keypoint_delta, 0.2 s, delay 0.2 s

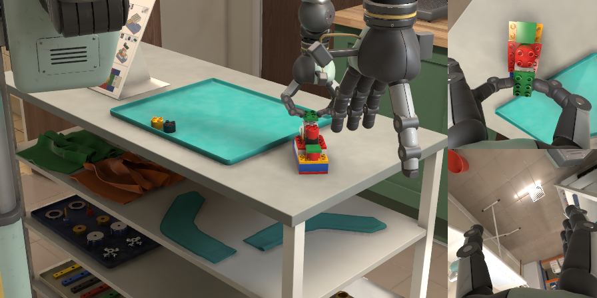R 189 358 837, 0 100 0, -29 0 96, 126, tips 0 -75 145, 23 74 147, 0 74 147, -23 74 147. L 190 597 1533, -1 100 0, -100 -1 -2, 25, tips 0 24 129, 23 -98 134, 0 -19 131, -23 -100 131. Base. Camera 702, 0 40 92, 100 1 0

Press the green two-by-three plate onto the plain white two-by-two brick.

R500500500 L493506497518503507509498507t500498499i500497498m500501500r500500500 B500500500
